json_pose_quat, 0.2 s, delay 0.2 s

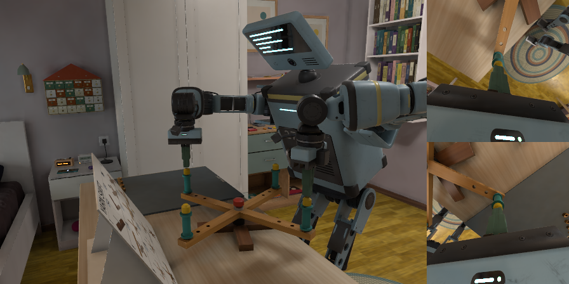R 588 -97 176, 0 -2 -100, 82 -58 1, 0. L 465 324 177, 0 -1 -100, -96 -29 0, 0. Base. Camera 1079 838 482, -53 -82 -22, -84 55 -3
{"right": {"position": [0.588, -0.097, 0.176], "rotation": [0.008, 0.888, 0.460, -0.005], "gripper": 0.000}, "left": {"position": [0.465, 0.324, 0.177], "rotation": [0.005, 0.804, -0.594, 0.005], "gripper": 0.000}, "base": [0.000, 0.000, 0.000]}

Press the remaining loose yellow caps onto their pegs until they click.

{"right": {"position": [0.580, -0.103, 0.181], "rotation": [0.008, 0.888, 0.460, -0.006], "gripper": 0.040}, "left": {"position": [0.456, 0.322, 0.183], "rotation": [0.007, 0.804, -0.594, 0.002], "gripper": 0.040}}
